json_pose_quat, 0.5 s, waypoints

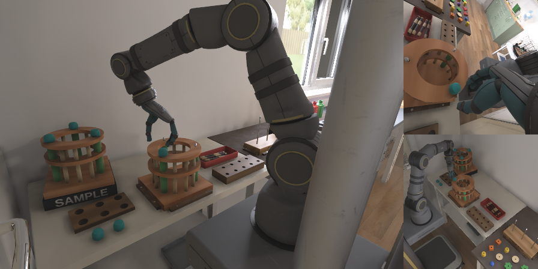R 410 112 206, 13 13 -98, -66 -73 -19, 41, tips 12 12 104, 20 65 105, 6 65 105. Base. Camera -122 392 442, 73 -60 -34, -62 -78 3
{"arm": {"position": [0.410, 0.112, 0.206], "rotation": [0.086, -0.929, 0.357, -0.036], "gripper": 0.041, "thumb": [0.012, 0.012, 0.104], "index": [0.020, 0.065, 0.105], "middle": [0.006, 0.065, 0.105]}, "base": [0.000, 0.000, 0.000]}

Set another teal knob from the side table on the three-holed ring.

{"arm": {"position": [0.380, 0.225, 0.207], "rotation": [0.038, -0.986, -0.163, 0.004], "gripper": 0.042, "thumb": [0.012, 0.011, 0.104], "index": [0.020, 0.066, 0.105], "middle": [0.006, 0.066, 0.105]}}
